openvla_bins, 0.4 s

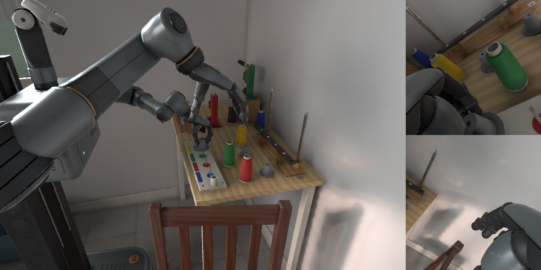R 35 -50 613, 2 88 47, 99 -8 10, 96, tips 17 -13 122, 29 106 123, 6 107 125, -18 107 121. L -1 26 1099, 2 89 46, -91 20 -36, 24, tips 17 -25 124, 25 -65 125, 6 -65 125, -14 -43 56. Base. Camera 628, -2 -88 -47

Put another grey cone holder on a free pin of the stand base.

128 128 128 128 128 128 255 128 128 128 128 128 128 128 128 128 128 128 128 129 155 141 128 128 128 23 128 128 128 128 128 128 128 128 128 128 128 128 128 128 128
